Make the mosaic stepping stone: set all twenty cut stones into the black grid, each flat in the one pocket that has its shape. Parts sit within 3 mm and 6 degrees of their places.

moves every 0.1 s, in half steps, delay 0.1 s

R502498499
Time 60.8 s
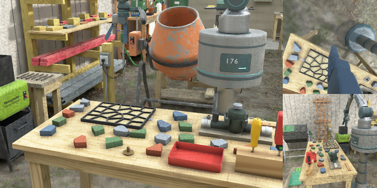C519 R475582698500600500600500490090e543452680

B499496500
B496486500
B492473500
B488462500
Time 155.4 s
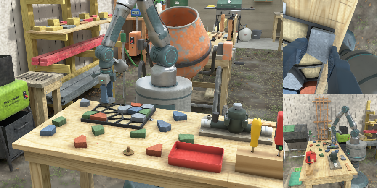C519 R456650655505599514532485593048e497508678

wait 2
R502498500
R500502498
R500504498
R502504500
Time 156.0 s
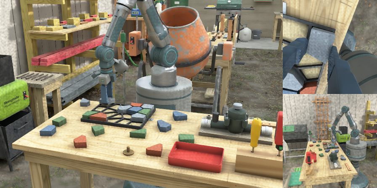C519 R456650655505599514532485593048e497508678

R504504501
R502506500
R502508500
R501508502
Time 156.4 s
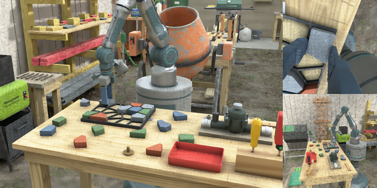C519 R456652655505599514532485593048e496509677

R501502502498500501500
hold
hold
hold
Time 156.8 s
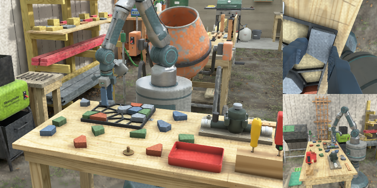C519 R456653655504599513532486594048e495509676

R502498500500500500510
R502498500500500500504
hold
hold
hold
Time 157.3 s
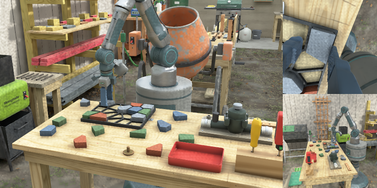C519 R456653655505599513532486594058e495509676

hold
hold
hold
R501480502
R500462500
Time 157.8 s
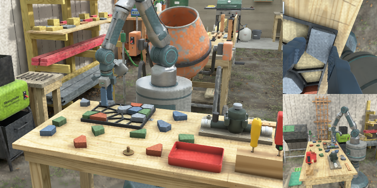C519 R456653655505599513532486594052e495509676

R490452489500504500500
R476454473500508500518
R451470449500512500500
R431488428500518500500
